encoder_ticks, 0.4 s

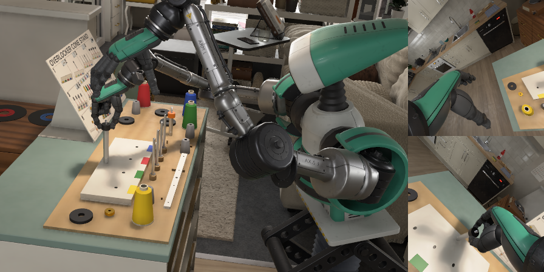R joints 88 44 -53 91 56 -88 37, 634 -222 1015, 0 1 -100, 100 -2 0, 10, tips 15 29 124, 15 63 126, 7 45 63, -10 42 56, -22 41 51. L joints 117 18 -47 68 55 -113 35, 584 121 1252, 0 0 -100, -100 0 0, 96, tips 15 12 123, 21 -106 124, 4 -106 125, -13 -107 122, -28 -104 102. Torso joints 186. Base. Camera 602 1126 1627, -17 -89 -43, -99 15 8
3046,2551,1450,3088,2681,1042,2471,10,15,29,124,15,63,126,7,45,63,-10,42,56,-22,41,51,3381,2255,1519,2825,2675,762,2445,96,15,12,123,21,-106,124,4,-106,125,-13,-107,122,-28,-104,102,186,0,0,2048

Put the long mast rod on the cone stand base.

3048,2549,1450,3085,2682,1039,2471,16,14,24,124,16,68,126,7,45,65,-10,41,59,-22,41,53,3381,2255,1519,2825,2675,762,2445,96,15,12,123,21,-106,124,4,-106,125,-13,-107,122,-28,-104,102,186,0,0,2048
